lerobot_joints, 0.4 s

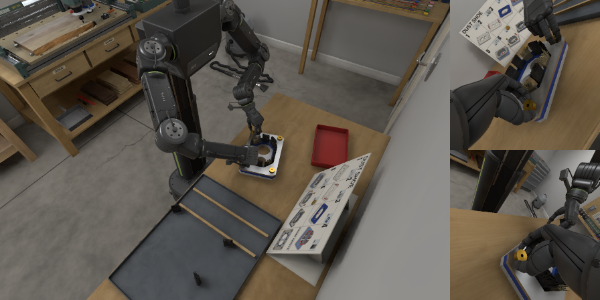R joints 61 39 -95 79 112 -66 -101, 427 -147 908, 0 0 -100, -63 77 0, 20, tips 13 22 104, 20 55 106, 5 55 105, -9 35 47, -18 35 43. L joints 22 33 -73 118 -2 -74 62, 364 35 908, 0 0 -100, -96 28 0, 20, tips 13 -23 105, 20 -55 106, 5 -56 106, -8 -35 47, -18 -35 43. Torso joints 886. Base. Camera 823 -736 1873, -41 48 -78, 80 59 -5
{"right_j1.pos": 61.4, "right_j2.pos": 38.7, "right_j3.pos": -94.6, "right_j4.pos": 79.0, "right_j5.pos": 111.6, "right_j6.pos": -65.9, "right_j7.pos": -101.3, "right_grip.pos": 25, "right_thumb_x.pos": 13.1, "right_thumb_y.pos": 22.1, "right_thumb_z.pos": 104.3, "right_index_x.pos": 20.0, "right_index_y.pos": 54.7, "right_index_z.pos": 105.8, "right_middle_x.pos": 4.7, "right_middle_y.pos": 55.3, "right_middle_z.pos": 105.5, "right_ring_x.pos": -8.6, "right_ring_y.pos": 35.0, "right_ring_z.pos": 47.1, "right_little_x.pos": -18.4, "right_little_y.pos": 35.0, "right_little_z.pos": 43.0, "left_j1.pos": 21.9, "left_j2.pos": 32.7, "left_j3.pos": -72.7, "left_j4.pos": 118.4, "left_j5.pos": -2.2, "left_j6.pos": -73.9, "left_j7.pos": 62.4, "left_grip.pos": 25, "left_thumb_x.pos": 13.0, "left_thumb_y.pos": -22.8, "left_thumb_z.pos": 104.6, "left_index_x.pos": 20.1, "left_index_y.pos": -54.8, "left_index_z.pos": 105.5, "left_middle_x.pos": 5.4, "left_middle_y.pos": -56.3, "left_middle_z.pos": 106.0, "left_ring_x.pos": -8.3, "left_ring_y.pos": -34.6, "left_ring_z.pos": 47.2, "left_little_x.pos": -18.2, "left_little_y.pos": -34.6, "left_little_z.pos": 42.5, "t1.pos": 885.6, "forward.pos": 0.0, "left.pos": 0.0, "turn_left.pos": 0.0}

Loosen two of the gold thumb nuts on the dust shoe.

{"right_j1.pos": 61.5, "right_j2.pos": 47.9, "right_j3.pos": -95.0, "right_j4.pos": 91.8, "right_j5.pos": 108.3, "right_j6.pos": -48.3, "right_j7.pos": -75.7, "right_grip.pos": 38, "right_thumb_x.pos": 13.1, "right_thumb_y.pos": 18.5, "right_thumb_z.pos": 104.3, "right_index_x.pos": 19.9, "right_index_y.pos": 61.7, "right_index_z.pos": 105.8, "right_middle_x.pos": 4.7, "right_middle_y.pos": 61.4, "right_middle_z.pos": 105.5, "right_ring_x.pos": -8.6, "right_ring_y.pos": 34.0, "right_ring_z.pos": 50.6, "right_little_x.pos": -18.4, "right_little_y.pos": 34.5, "right_little_z.pos": 45.5, "left_j1.pos": 32.1, "left_j2.pos": 40.4, "left_j3.pos": -77.5, "left_j4.pos": 120.3, "left_j5.pos": 16.6, "left_j6.pos": -57.5, "left_j7.pos": 40.0, "left_grip.pos": 38, "left_thumb_x.pos": 12.9, "left_thumb_y.pos": -17.1, "left_thumb_z.pos": 104.6, "left_index_x.pos": 19.8, "left_index_y.pos": -60.8, "left_index_z.pos": 105.5, "left_middle_x.pos": 5.4, "left_middle_y.pos": -60.3, "left_middle_z.pos": 105.8, "left_ring_x.pos": -8.3, "left_ring_y.pos": -34.0, "left_ring_z.pos": 50.2, "left_little_x.pos": -18.2, "left_little_y.pos": -34.1, "left_little_z.pos": 45.0, "t1.pos": 885.2, "forward.pos": 0.0, "left.pos": -0.1, "turn_left.pos": 0.0}
